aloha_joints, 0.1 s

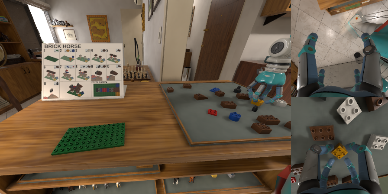R joints 67 109 -124 80 -50 44 -30, 193 -733 868, -1 1 -100, -98 18 1, 42, tips 0 -28 123, 28 0 123, 0 27 123, -28 0 123. L joints 127 89 -79 108 -47 114 -35, 305 326 1307, -1 0 -100, 0 -100 0, 126, tips 0 73 123, 73 0 123, 0 -73 123, -73 0 123. Torso joints 477. Base. Head -35 28. Camera 151 -53 1099, 72 -51 -46, -58 -82 0
[2.223, 1.546, -1.387, 1.881, -0.826, 1.990, -0.616, 1.00, 0.000, 0.073, 0.123, 0.073, 0.000, 0.123, 0.000, -0.073, 0.123, -0.073, 0.000, 0.123, 1.177, 1.911, -2.164, 1.399, -0.865, 0.769, -0.516, 0.33, 0.000, -0.028, 0.123, 0.028, 0.000, 0.123, 0.000, 0.027, 0.123, -0.028, 0.000, 0.123, 0.477, 0.000, 0.000, 0.000, -0.615, 0.480]

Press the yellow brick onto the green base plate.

[2.223, 1.546, -1.387, 1.881, -0.825, 1.990, -0.616, 1.00, 0.000, 0.073, 0.123, 0.073, 0.000, 0.123, 0.000, -0.073, 0.123, -0.073, 0.000, 0.123, 1.151, 1.880, -2.176, 1.380, -0.821, 0.737, -0.542, 0.33, 0.000, -0.028, 0.123, 0.028, 0.000, 0.123, 0.000, 0.028, 0.123, -0.028, 0.000, 0.123, 0.477, 0.000, 0.000, 0.000, -0.614, 0.481]
